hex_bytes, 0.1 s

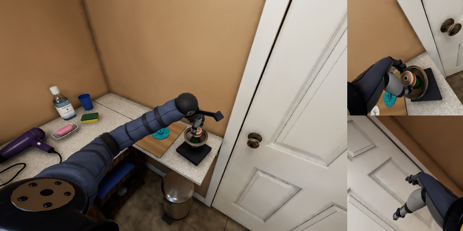R 588 123 89, 35 -2 94, 92 -18 -35, 96, tips 15 -12 123, 21 106 124, 4 106 125, -13 107 122, -28 104 102. L 102 444 471, 0 100 1, -45 1 -89, 41, tips 15 -19 124, 24 -75 125, 7 -76 125, -10 -43 56, -22 -42 51. Base. Head 33 38. Camera 597, 0 61 79, 100 0 0

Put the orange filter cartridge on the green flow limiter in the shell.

8008008008008008000008008008008008008008008008008008008008008008007FD80286D800800800B8C800800800800800800800800800800800800800800800800800800800800
